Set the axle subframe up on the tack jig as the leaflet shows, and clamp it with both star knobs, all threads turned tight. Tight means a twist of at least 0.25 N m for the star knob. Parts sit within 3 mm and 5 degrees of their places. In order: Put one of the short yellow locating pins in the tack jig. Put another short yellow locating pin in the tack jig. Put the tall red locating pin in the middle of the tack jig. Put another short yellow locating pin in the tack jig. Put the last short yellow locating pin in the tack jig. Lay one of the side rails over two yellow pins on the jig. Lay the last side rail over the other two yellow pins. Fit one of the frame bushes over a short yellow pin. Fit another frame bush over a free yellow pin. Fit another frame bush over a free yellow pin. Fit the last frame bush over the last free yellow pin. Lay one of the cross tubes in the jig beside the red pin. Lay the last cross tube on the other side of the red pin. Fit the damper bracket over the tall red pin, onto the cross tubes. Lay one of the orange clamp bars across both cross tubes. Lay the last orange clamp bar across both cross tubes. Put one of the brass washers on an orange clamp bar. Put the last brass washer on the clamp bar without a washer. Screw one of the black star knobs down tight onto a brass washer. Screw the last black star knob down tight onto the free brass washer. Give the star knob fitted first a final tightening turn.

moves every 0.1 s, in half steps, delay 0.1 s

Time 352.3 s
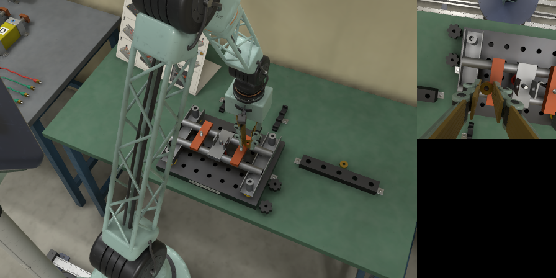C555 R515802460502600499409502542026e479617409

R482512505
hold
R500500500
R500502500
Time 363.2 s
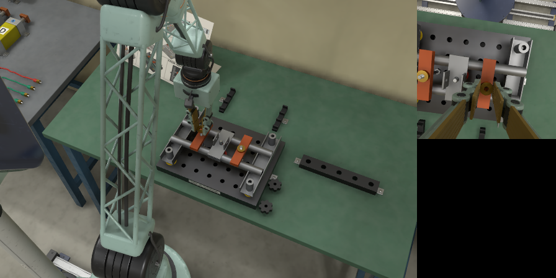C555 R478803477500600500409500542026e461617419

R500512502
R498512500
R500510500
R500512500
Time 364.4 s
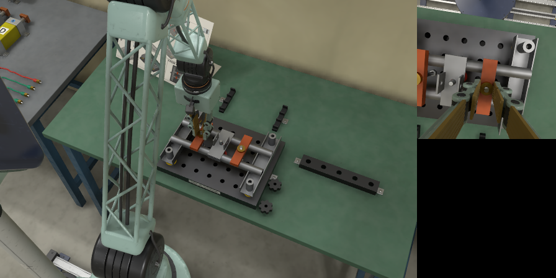C555 R478810477500600500409500542026e463621426

hold
hold
R500498500
hold
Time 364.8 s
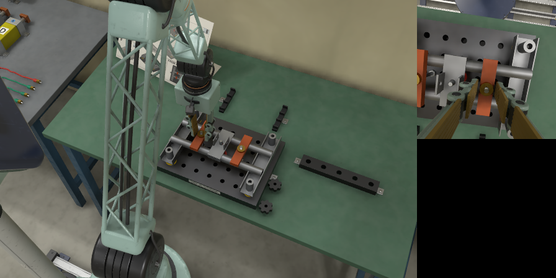C555 R478811477500600500409500542039e463621426

hold
hold
R500480500
R504458496500498500530
R519442479500488500500
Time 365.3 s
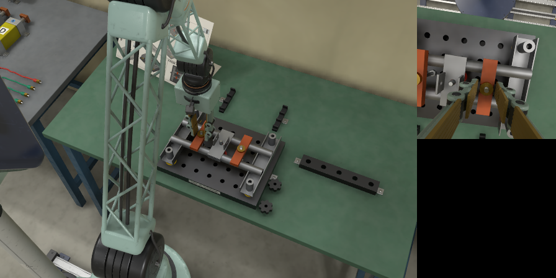C555 R478810477500600500409500542039e463620425

R537444459500474500500
R556462440500462500500
R567484425500454500500
R572500419498450498500
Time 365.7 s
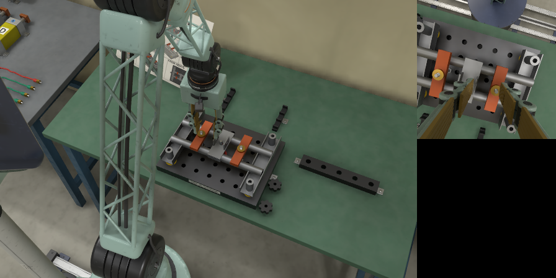C555 R485799469500600501403499526064e464614411

R574500417498450498500
R574500417496450496500
R574504419496450496500
R572506417496450496500
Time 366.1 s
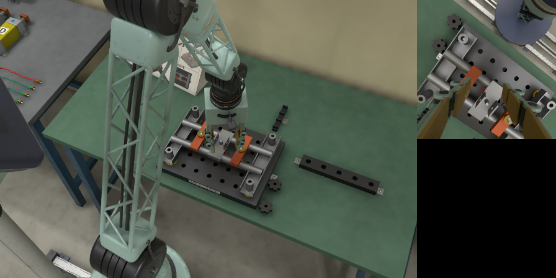C555 R501798452498600502401498489069e472611401

R574512417496452494500
R572518419496452494500
R571528421496452496500
R569540423496454496500
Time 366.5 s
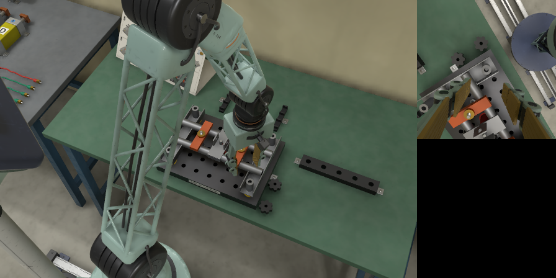C555 R518801433498600502414499450069e484612392

R563554427496458494500
R548568442496466494500
R535578459496476494500
R520570477496486494500
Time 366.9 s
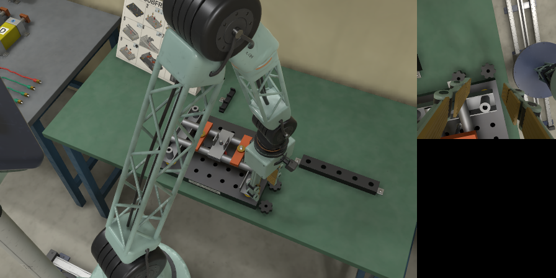C555 R529811420498600502430500429069e497617393

R507550489
R500524496
hold
R500500498
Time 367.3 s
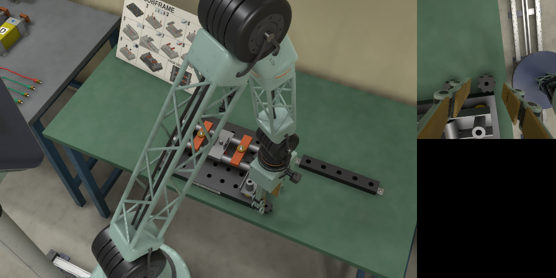C555 R532822417499600500434500425069e508624399

hold
hold
hold
R500516500
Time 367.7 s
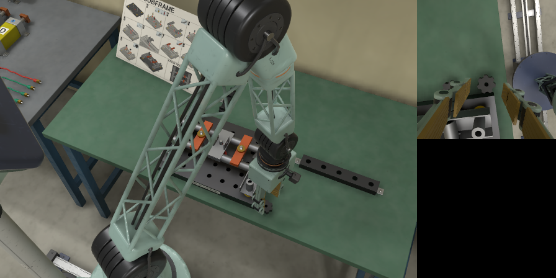C555 R532822417500600500434500425069e508624399

R498532500
R500540500
R500534500
R500530500
